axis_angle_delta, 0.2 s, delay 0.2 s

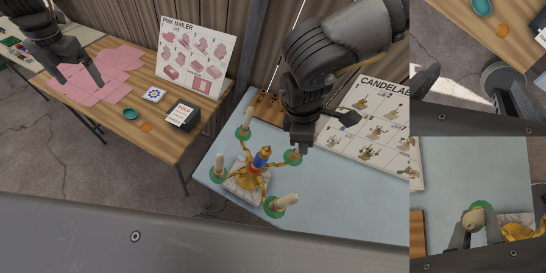R 383 -242 227, -12 -41 -90, -96 29 -1, 20. L 474 421 315, 0 0 -100, 0 -100 0, 110. Base. Camera 120 8 634, 54 7 -84, 12 -99 0

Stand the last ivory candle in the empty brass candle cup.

right position: 0.0 0.1 0.2; gripper: 3.3
left position: 0.0 0.0 0.0
base: 0.0 0.0 0.0
